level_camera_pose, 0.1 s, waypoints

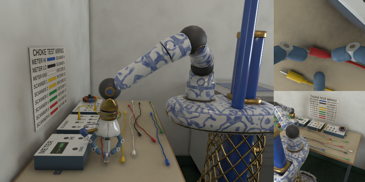R -101 392 684, -6 100 4, -16 -5 99, 38, tips 0 -27 133, 23 13 132, -23 13 132. Base. Camera 1210, 1 21 98, 100 -3 0
R475598421494600504484495599038t500500500i500500500m500500500 B500500500

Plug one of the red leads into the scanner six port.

R475599421494600504484495599038
